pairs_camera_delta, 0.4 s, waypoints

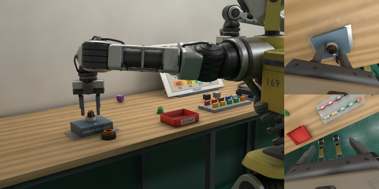R 359 -119 1318, 3 97 23, 93 -11 36, 110. L -192 65 1200, 3 97 23, 100 -5 6, 46. Base. Camera 407, -3 -97 -23

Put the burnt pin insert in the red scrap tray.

R: position x=+0 y=+0 z=+0 | L: position x=+0 y=+1 z=+0 rotation rx=+0.0 ry=-0.2 rz=+0.0 grip=-40 | base forward=+0 left=+0 turn_left=+0.0
